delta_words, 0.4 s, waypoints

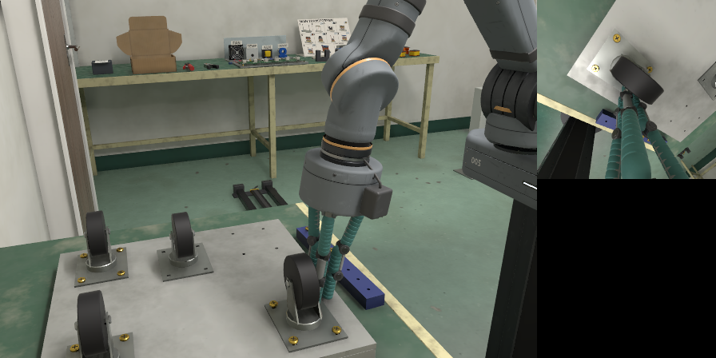R 63 388 570, -15 99 -1, -97 -15 -19, 14. Base. Camera 1215, -1 36 93, 100 2 0

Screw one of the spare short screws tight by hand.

R right 1 near 2 tipnear 1 cw 10 open 15 B500500500
